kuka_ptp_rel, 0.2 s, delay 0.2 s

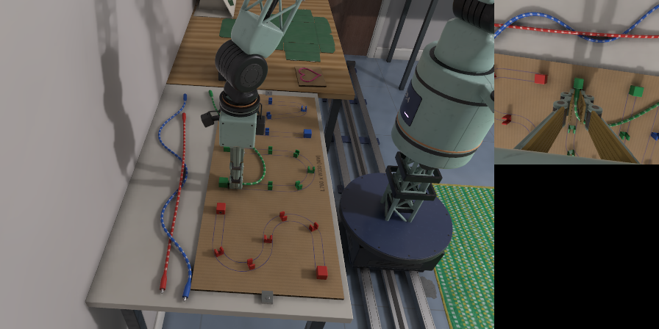R joints -31 51 102 0 27 32, 705 406 26, 1 0 -100, 0 -100 0, 11. Torso joints 162. Camera 676 1102 757, 0 -72 -70, -100 -5 4

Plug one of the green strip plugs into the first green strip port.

PTP_REL {A1 -0.02, A2 0.02, A3 0.02, A4 0.01, A5 -0.11, A6 -0.09}
GRIP(23.4)
